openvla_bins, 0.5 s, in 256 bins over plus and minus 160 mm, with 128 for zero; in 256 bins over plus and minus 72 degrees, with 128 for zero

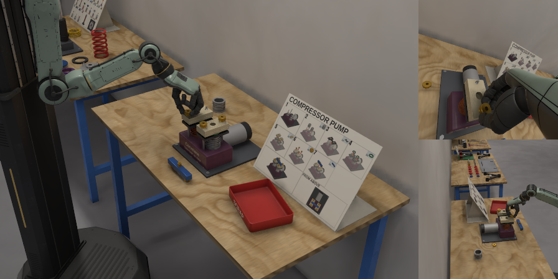R -79 -107 1872, 0 85 53, 100 5 -8, 18, tips 20 37 148, 31 75 150, 8 73 149, -14 51 68. Base. Camera 1103, -1 -84 -54

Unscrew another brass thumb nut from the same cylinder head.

128 128 128 128 82 99 6 128 128 128 128 128 128 128 128 128 128 128 128 128 128 128
